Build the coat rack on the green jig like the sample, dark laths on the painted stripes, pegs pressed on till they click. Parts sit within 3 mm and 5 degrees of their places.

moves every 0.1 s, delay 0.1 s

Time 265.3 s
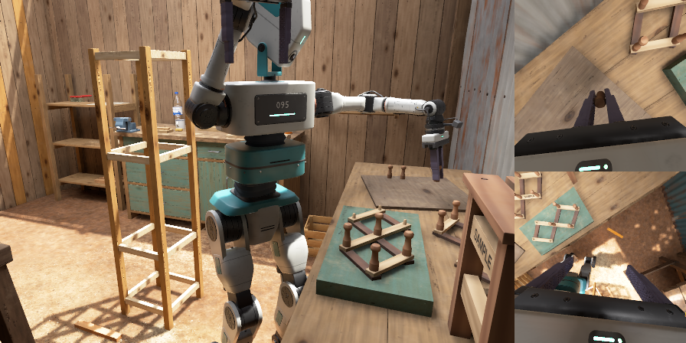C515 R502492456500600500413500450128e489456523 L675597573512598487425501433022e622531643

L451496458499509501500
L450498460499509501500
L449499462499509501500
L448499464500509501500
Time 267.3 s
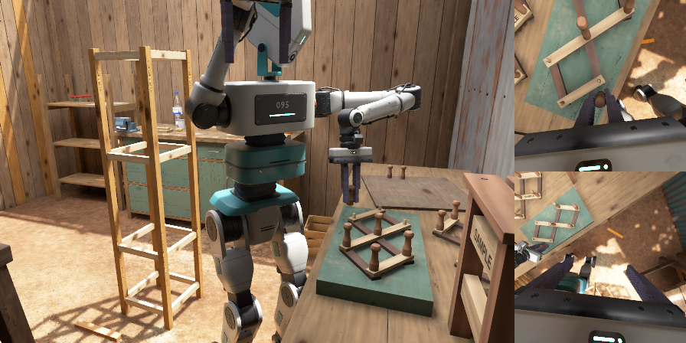C515 R502492456500600500413500450128e489456523 L577599519503599483401500483022e637521571

L502501493
L503501485
L503503482
L503504483
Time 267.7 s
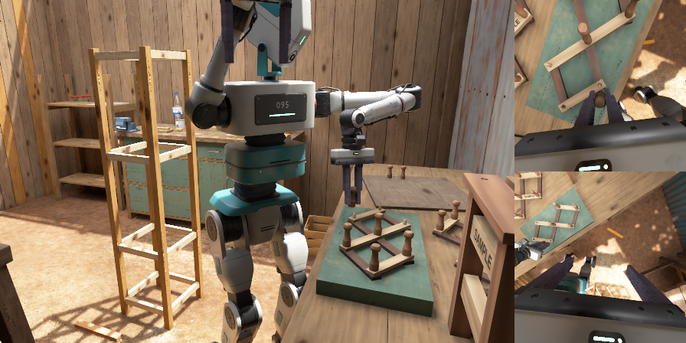C515 R502492456500600500413500450128e489456523 L578600515503599483401500483022e637521570

L503505489
L501506494
L500507497
L500507499
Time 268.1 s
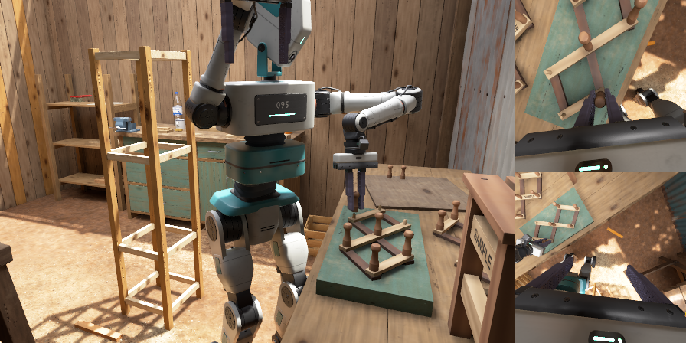C515 R502492456500600500413500450128e489456523 L579602510503599483401500483022e636522567

L500507501
L500507501
L500505500
hold
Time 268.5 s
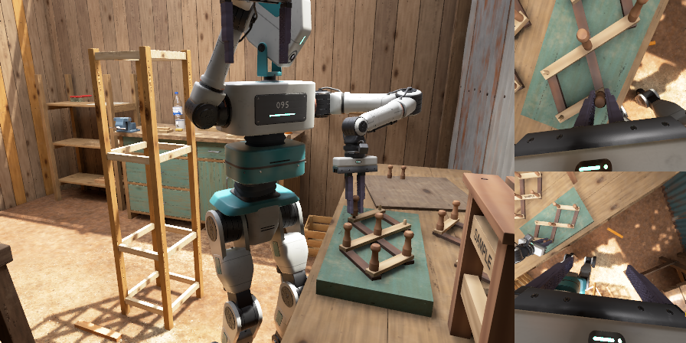C515 R502492456500600500413500450128e489456523 L579605510503598483401500483022e636524567

hold
L500505501e499497498
L500508501e499500498
L500510501
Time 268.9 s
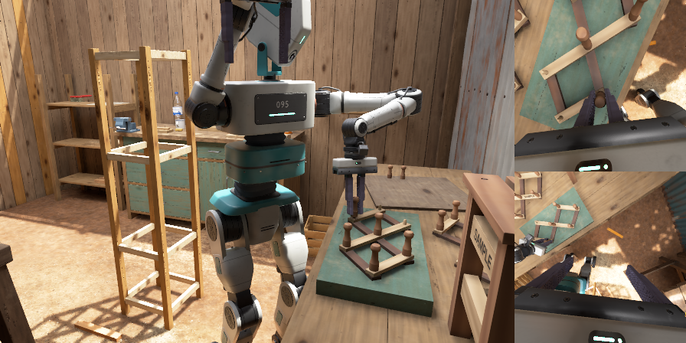C515 R502492456500600500413500450128e489456523 L579606510503598483401500483022e636523566

L500512502
L500512502
L501512503
hold
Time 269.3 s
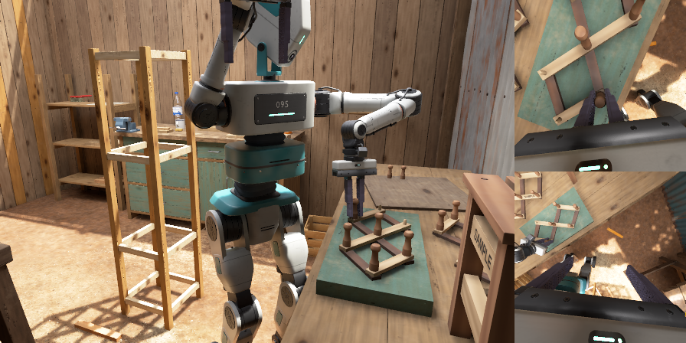C515 R502492456500600500413500450128e489456523 L579608510503598482401500483022e635524566

hold
hold
L501506503
L501501503502500500518
hold
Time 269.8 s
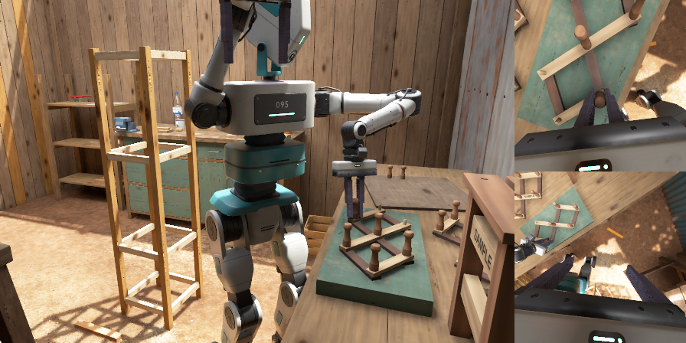C515 R502492456500600500413500450128e489456523 L579608510503598482401500483022e636525566

L500500501
hold
hold
hold
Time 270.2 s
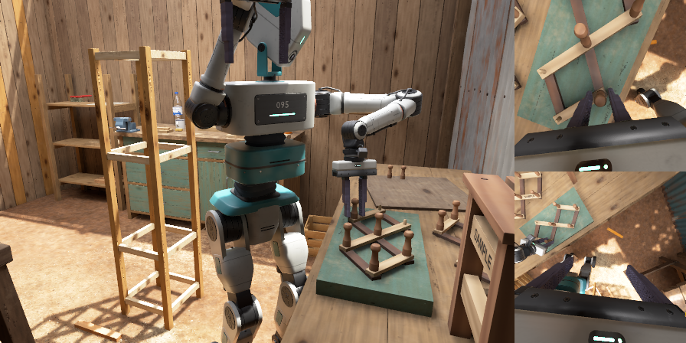C515 R502492456500600500413500450128e489456523 L579608511503599483401500483040e635525566

L500498500
L500486500
L501471500
L503459501
